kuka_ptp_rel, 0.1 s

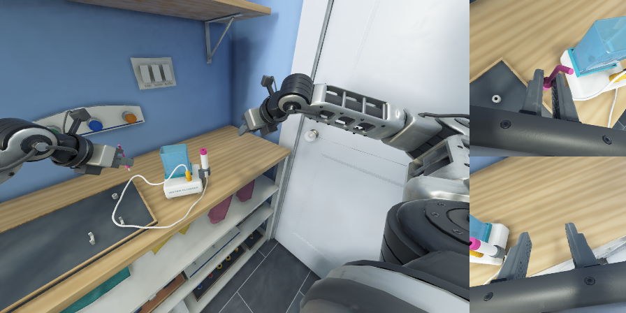R joints 73 86 -56 127 -117 70 49, 467 -364 213, 75 -8 -66, -10 -99 0, 44. L joints 80 22 -70 81 -110 59 11, 604 -15 154, 49 -52 -70, -73 -69 0, 12. Torso joints 375. Camera 112 -52 418, 68 -49 -55, -59 -81 0

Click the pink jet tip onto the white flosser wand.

L: PTP_REL {A1 1.16, A2 -2.05, A3 0.28, A4 0.25, A5 0.91, A6 1.15, A7 -0.10}
L: GRIP(0.1)
